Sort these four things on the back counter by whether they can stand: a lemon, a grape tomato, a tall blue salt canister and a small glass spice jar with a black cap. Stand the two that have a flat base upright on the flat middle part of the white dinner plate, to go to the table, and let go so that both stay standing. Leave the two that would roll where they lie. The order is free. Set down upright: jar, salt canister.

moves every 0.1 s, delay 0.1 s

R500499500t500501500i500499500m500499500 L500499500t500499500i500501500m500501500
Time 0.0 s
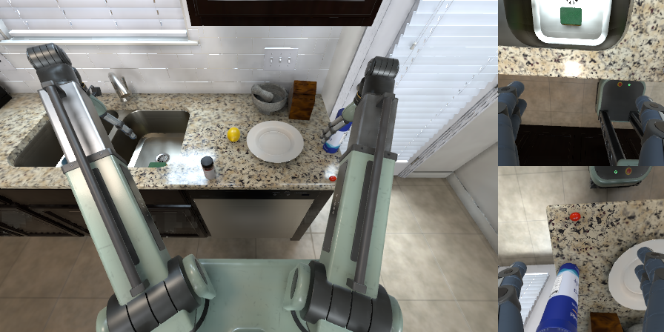C555 R582633371500600500400500502126t500425646i512574647m488574647e574580349 L382624367500600500600500498126t500575645i512426647m488426647e395572347

R501499502503501500500t500512500i500488500m500488500 L509502500501503500500t500488500i500512500m500512500
R502499505508504499500 L522507499502508499500t500488500i500512500m500512500
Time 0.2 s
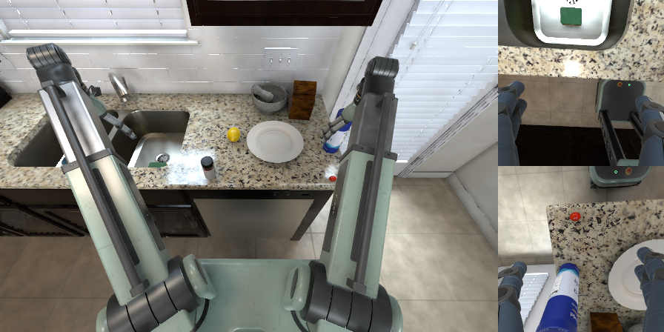C555 R582633371500600500400500502126t500426646i512572647m488572647e574580349 L382623367500600500600500498126t500574646i512427647m488427647e395572347

R504498508512506498500t500510499i500490499m500490499 L537512498503512499500t500490500i500511500m500511500
R505498511514506497500t500504501i500498501m500498501 L547515497503514499500t500493500i500511500m500511500
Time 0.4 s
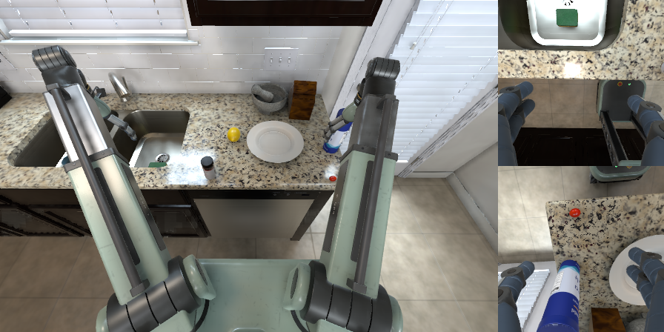C555 R582633372501600505400500504109t500436646i512562647m488562647e574580347 L387625367501600501600500493110t500564646i512437647m488437647e397572346

R505498513514506497500t500522502i500484502m500484502 L553517497503514499500t500494500i500511500m500511500
R505498514514506498500t500499500i500499500m500499500 L555518498503514498500t500494500i500504500m500504500
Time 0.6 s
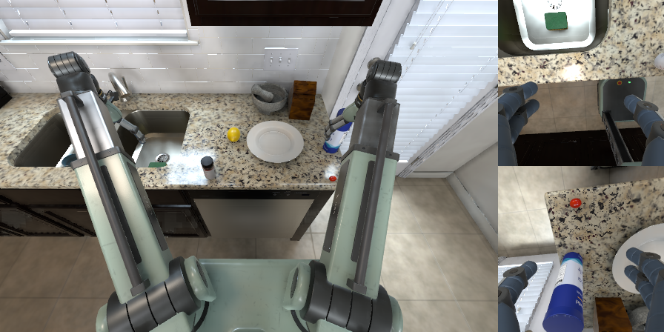C555 R583633374503599514400502508105t500439646i512561647m488561647e574581345 L395628366501600503599499484099t500560646i512444647m488444647e404575344

R505498514514507498500t500497499i500503499m500503499 L556518498504514498500t500494500i500504500m500504500
R505498513514507498500t500510500i500491500m500491500 L556518498504515498500t500498500i500504500m500504500
